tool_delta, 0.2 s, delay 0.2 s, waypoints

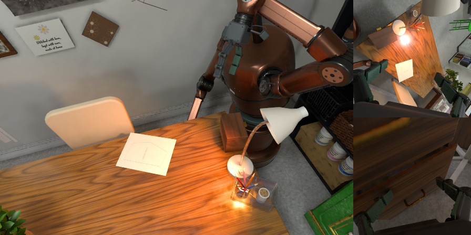R -83 1420 699, -7 60 -80, -100 1 9, 137. L 119 541 618, -33 85 -42, -50 -53 -69, 138. Camera 1754, -9 78 62, 99 11 0

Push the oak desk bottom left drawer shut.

R505498506500500501499 L500500500500500500500
